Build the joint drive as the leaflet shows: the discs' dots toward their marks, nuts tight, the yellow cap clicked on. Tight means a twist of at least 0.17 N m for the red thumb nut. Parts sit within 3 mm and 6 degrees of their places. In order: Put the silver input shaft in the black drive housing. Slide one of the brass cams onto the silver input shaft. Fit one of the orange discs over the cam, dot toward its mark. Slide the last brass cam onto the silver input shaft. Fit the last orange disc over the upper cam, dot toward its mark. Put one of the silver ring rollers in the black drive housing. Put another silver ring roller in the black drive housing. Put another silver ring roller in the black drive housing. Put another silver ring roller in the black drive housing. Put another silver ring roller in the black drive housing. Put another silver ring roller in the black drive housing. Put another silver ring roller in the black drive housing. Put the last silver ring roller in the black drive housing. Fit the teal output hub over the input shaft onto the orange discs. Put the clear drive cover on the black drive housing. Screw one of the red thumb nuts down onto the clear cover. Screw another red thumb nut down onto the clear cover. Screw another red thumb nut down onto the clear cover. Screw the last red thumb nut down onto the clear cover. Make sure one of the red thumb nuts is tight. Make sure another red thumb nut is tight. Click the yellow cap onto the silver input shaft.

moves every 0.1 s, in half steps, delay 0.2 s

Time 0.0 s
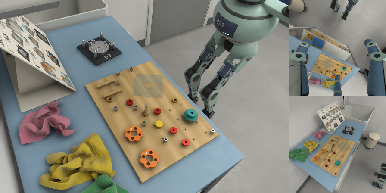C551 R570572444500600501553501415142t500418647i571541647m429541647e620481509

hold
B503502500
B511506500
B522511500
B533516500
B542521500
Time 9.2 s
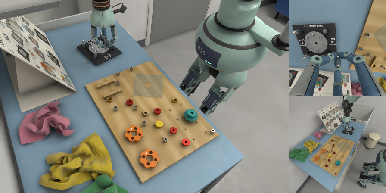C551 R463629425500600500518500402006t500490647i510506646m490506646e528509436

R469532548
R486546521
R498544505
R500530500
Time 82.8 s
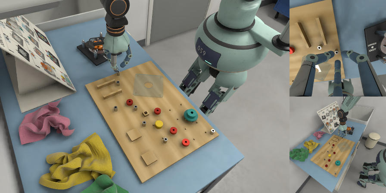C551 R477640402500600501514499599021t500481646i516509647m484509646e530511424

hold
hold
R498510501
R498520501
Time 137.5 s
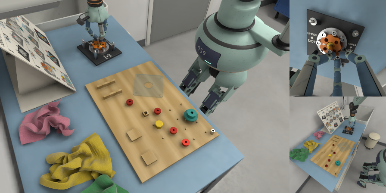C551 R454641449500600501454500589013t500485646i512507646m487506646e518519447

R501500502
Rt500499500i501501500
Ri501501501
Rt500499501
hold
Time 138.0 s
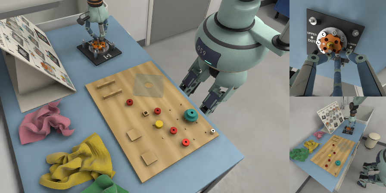C551 R454641449500600501454500589018t500483646i514508647m485508646e518519447

hold
Rt500505500i495497500m504498500
hold
Rt500505500
Rt500502499i498499498m502500499
Rt500504498i495497497m505498498
Rt500504498i495497497
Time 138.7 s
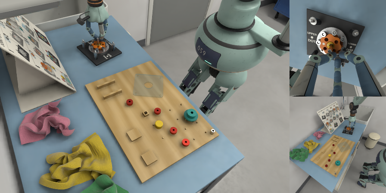C551 R454641449500600501454500589009t500488647i511506647m488506646e518518447

hold
Rt500498502i502501502m499500502
Rt500500501i499500500m501499500
Rt500498501i502501501m498501501
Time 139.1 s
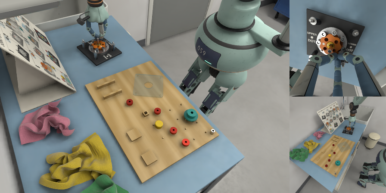C551 R454641449500600501454500589003t500490646i508504645m491505646e518519447

R500498500i502501501
Rm499501501
R499498498
R500498496
R501502497
R500504500
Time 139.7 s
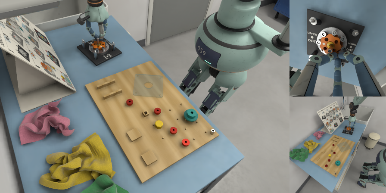C551 R454640449500600501454500589006t500489646i509505646m490506646e518518447

hold
hold
hold
Rt500493500i505503500m495503500
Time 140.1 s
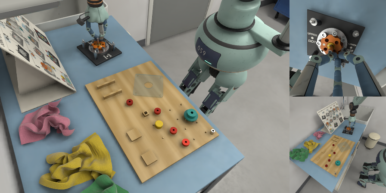C551 R454641449500600501454500589006t500489646i509505646m491506647e518519447

Rt500492500
hold
Rt500498500
hold
Rt500501500
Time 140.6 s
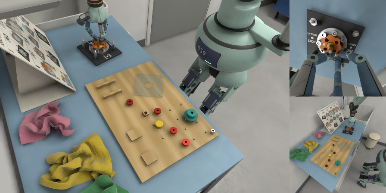C551 R454641449500600501454500589018t500482646i514508646m486508647e518519447

hold
hold
R500484500t500498500i502501500m498501500
R501464497
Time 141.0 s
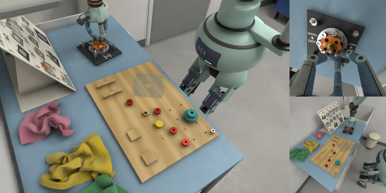C551 R454641449500600501454500589018t500483646i514508646m486508647e518519447

R507448492
R518446484500498500500
R539462459500494500500
R560486434500490500500
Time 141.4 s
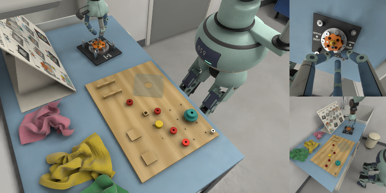C551 R455632448500600501454499589022t500481646i516509646m484509647e521515447

R573500423499490498500
R576506422499490498500
R576508422500490500500
R575506422500488500500
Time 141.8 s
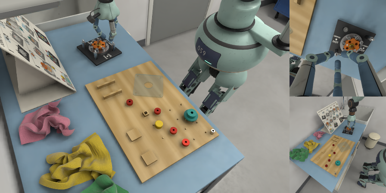C551 R468630434500600501448500585022t500481646i516509646m484509647e529507441

R575506420499488498500
R577508419499490498500
R575508422499490498500
R576506422499490498500
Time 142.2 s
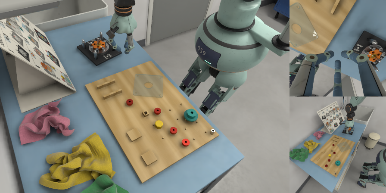C551 R485631417500600501441499581022t500481646i516509646m484509647e537502433

R576506422499490498500
R576508422499490498500
R575508420499488498500
R575506420497488499500
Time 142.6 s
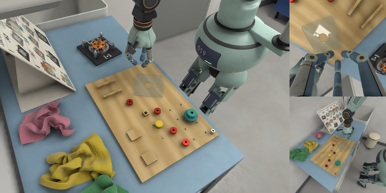C551 R501633400500600501435499576022t500481646i516509646m484509647e544499426

R576506422497490499500
R576506422499490498500
R574506421499490498500
R575508420499490498500
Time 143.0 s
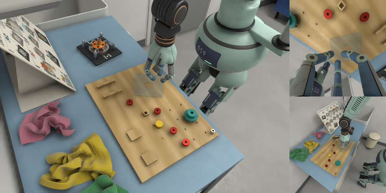C551 R518634383500600501429499570022t500481646i516509646m484509647e551499418

R575508420499488498500
R577506419499488498500
R576506422498490501500
R576508422498490501500
